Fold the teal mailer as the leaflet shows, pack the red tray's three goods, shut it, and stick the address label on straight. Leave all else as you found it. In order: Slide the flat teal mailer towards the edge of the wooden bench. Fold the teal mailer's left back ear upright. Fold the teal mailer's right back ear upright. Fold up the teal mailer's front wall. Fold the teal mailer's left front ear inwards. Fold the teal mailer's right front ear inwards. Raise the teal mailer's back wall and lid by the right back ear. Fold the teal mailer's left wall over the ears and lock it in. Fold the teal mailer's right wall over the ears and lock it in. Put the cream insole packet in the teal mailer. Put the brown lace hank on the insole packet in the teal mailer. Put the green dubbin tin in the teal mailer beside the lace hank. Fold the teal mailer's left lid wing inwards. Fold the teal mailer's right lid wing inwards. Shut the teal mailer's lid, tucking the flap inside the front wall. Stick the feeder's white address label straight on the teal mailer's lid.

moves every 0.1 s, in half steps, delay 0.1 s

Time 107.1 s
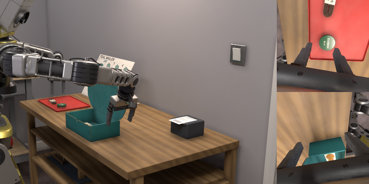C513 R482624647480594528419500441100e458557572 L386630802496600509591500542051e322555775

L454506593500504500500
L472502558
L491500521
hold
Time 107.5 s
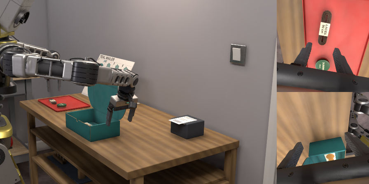C513 R482624647480594528419500441100e458557572 L376632823496600509591500541051e324556775

hold
hold
hold
L492522515
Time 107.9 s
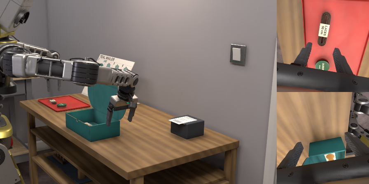C513 R482624647480594528419500441100e458557572 L376632823496599509591500541051e324556775

L483546532
L481556540500498500500
L484554538
L490550524
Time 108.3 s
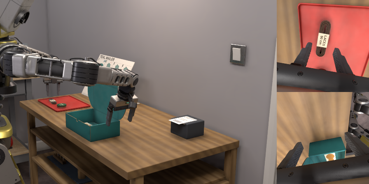C513 R482624647480594528419500441100e458557572 L372641829495600509591501541051e328558776

L495548507
L498538501
L500524500
L500510500
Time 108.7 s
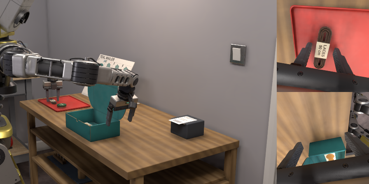C513 R482624647480594528419500441100e458557572 L371650831496599509591500541051e333562777

hold
L500500500
L500500500500500500468
hold
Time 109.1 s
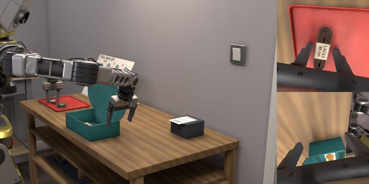C513 R482624647480594528419500441100e458557572 L371651831496599509591500541051e334563777

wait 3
L500500500500500500492
hold
hold
L505458488500500500504
L513422473500498500500
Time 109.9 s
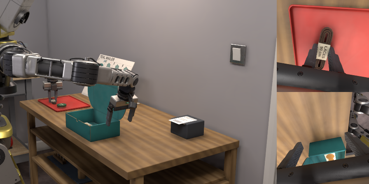C513 R482624647480594528419500441100e458557572 L371651831496599509591500541025e334563777

L525430446500496500500
L538462418500496500500
L544478404500494500500
L545482401500494500500
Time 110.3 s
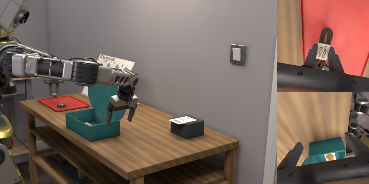C513 R482624647480594528419500441100e458557572 L377638820496599510590500543025e325557776

L546484400500494500500
L546486400498494501500
L545484401498494501500
L545484401498494501500e524494507
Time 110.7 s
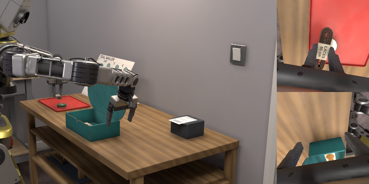C513 R482624647480594528419500441100e458557572 L386635799495599510588500547025e323557775

L545484401499494498500e533494507
L546484400499494498500e540494508
L545484401500494500500
L545484401498494501500
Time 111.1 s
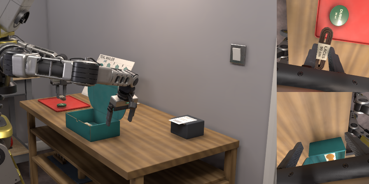C513 R483624647480594528419500441100e458557572 L395631781495599509586500551025e330556777

L547486402498494501500
L551490405
L556492406500496500500
L559494407e596496489
